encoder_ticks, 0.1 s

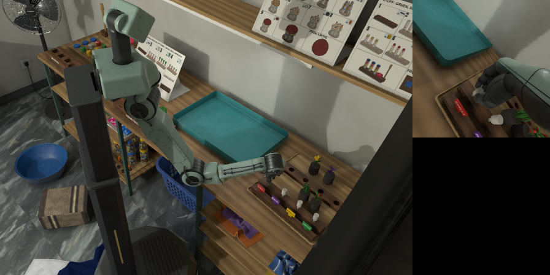R joints 26 22 91 35 -97 -61, 620 -127 87, 0 0 -100, 72 70 0, 13, tips 20 39 148, 31 71 150, 8 72 150, -13 49 71. Torso joints 663. Base. Camera -116 -1086 1400, 28 68 -68, 93 -36 3
2343,2301,3086,2443,940,1357,13,20,39,148,31,71,150,8,72,150,-13,49,71,663,0,0,2048

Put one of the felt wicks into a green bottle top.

2343,2305,3096,2444,929,1365,0,20,46,147,30,68,149,8,68,148,-13,50,68,663,0,0,2048
